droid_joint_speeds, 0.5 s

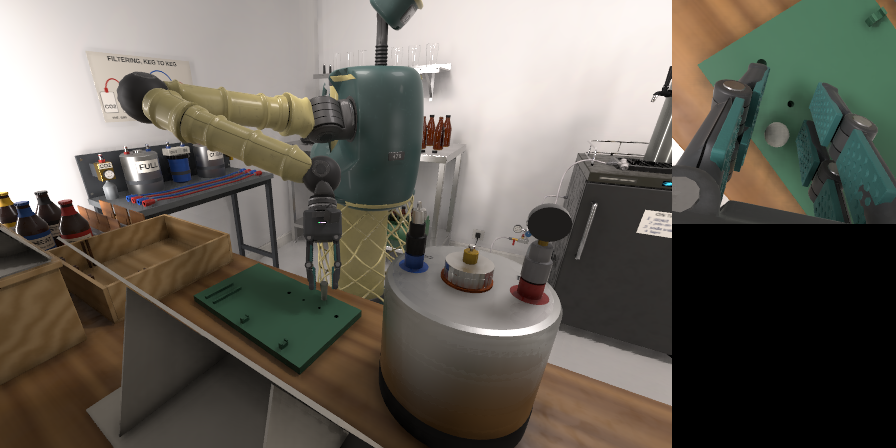R joints 125 73 38 136 48 66 89, 610 -380 870, 52 -15 -84, -28 -96 0, 33. Torso joints 607. Camera 1137 -520 1219, -88 28 -38, 31 95 -1

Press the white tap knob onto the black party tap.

[0.03, 0.00, 0.01, 0.01, 0.03, 0.02, -0.02, 0.93, 0.000]
